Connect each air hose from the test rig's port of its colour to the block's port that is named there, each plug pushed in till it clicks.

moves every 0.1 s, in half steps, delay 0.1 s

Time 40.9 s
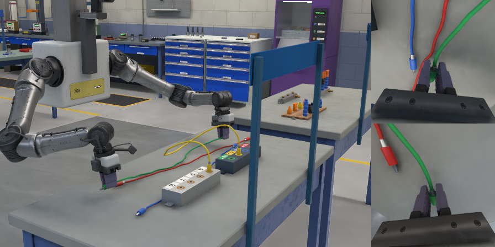C514 R438648617515599498564489424014e352617634 L544647760506599486416513553014e493613832

R553472514510518470500 L486476436466480502500
R557474512509518469500e514512508 L488476435468480501500
R558476511509516469500 L488478432468480501500e493518481
R557478509509516469500 L488482432468482501500
R557482509509516469500 L488482432466482502500
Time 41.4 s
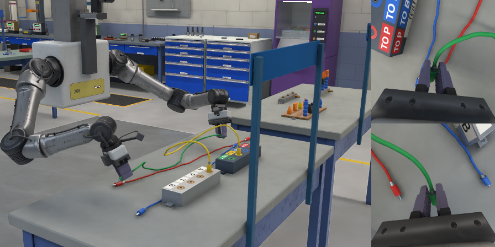C514 R451641620539592502549481415014e356620636 L540642745509592462409523534014e491618828

R557484509509516469500 L489482434467480504500
R557484509509516469500 L491484433467480504500
R559484508509518469500 L494486430468480501500
R560484505509518469500 L495486432468480501500
R560486505509516469500 L495486432468480501500
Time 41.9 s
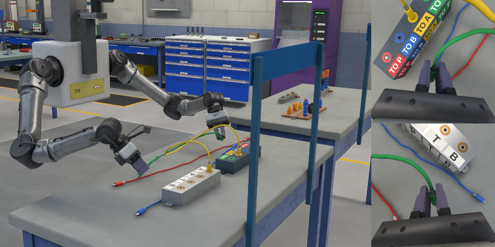C514 R466637622563578501530477407014e362626641 L538637727516577439404527510014e487625820

R559488503510516470500 L497486431466480502500
R559490503510516470500 L500488432466480502500
R559488501509518469500 L503490432468480501500e477526455
R559490501509518469500 L505490433468480501500
R558492499509518469500 L505490433468480501500
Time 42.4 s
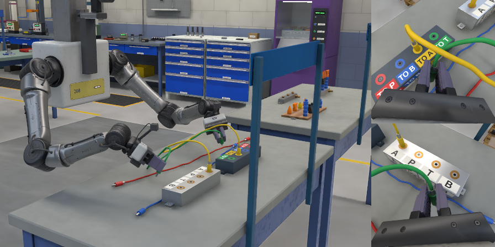C514 R483633623583555495507481402014e370633649 L538634707528555421404524482014e481633809

R559494496509516469500 L508492434469480503500
R558496495509516469500 L513494433469480503500e457522428
R557496490509518469500 L519498436466480502500e446524413
R555498489509518469500e554514553 L521502440466480502500e440520408
R548504489510516470500e551512551 L522506449468480501500e451510422
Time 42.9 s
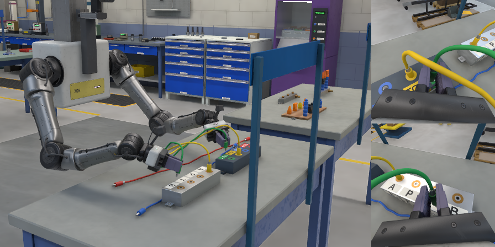C514 R498632621594531485488490401014e381637660 L541632690542531415409513460014e471638791

R540506492508516471500e540508541 L521506458471480502500e469500442
R528506492506516475500e526504526 L521508473475482501500
R520506495504512481500e516502518 L514506482479486501500
R510504496503506489500 L507504493488492500500
R502502499502502496500
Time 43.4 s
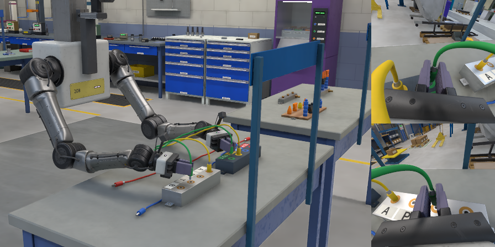C514 R507633619596511475475500403014e390639669 L546634681554512417416501446014e463639777

L500500500
R500500500
hold
hold
hold
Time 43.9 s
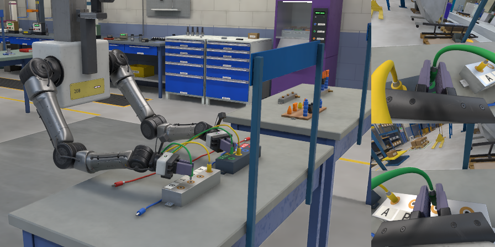C514 R507633619596511475474501403014e391639669 L546634681554512417416501445014e463639777

hold
hold
hold
hold
hold
